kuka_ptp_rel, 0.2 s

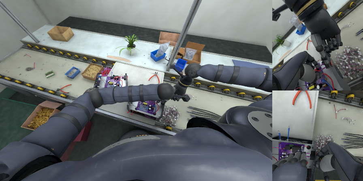R joints 70 81 -97 124 94 -68 99, 301 -256 206, -44 72 -54, 24 -49 -84, 0, tips 15 38 124, 16 57 125, 6 44 74, -10 40 66, -21 39 60. L joints 56 -13 -89 95 32 -97 72, 321 -206 194, -15 13 -98, -87 46 20, 4, tips 15 -33 124, 15 -61 126, 6 -43 74, -10 -40 66, -22 -39 60. Torso joints 760. Base. Head -13 60. Camera 115 -15 729, 49 -11 -86, -23 -97 0

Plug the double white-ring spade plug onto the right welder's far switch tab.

R: PTP_REL {A1 0.03, A2 -0.31, A3 0.09, A4 -0.02, A5 -0.01, A6 -0.06, A7 0.31}
L: PTP_REL {A1 -0.10, A2 -0.36, A3 -0.08, A4 -0.21, A5 -0.09, A6 -0.10, A7 0.12}
L: GRIP(3.6)
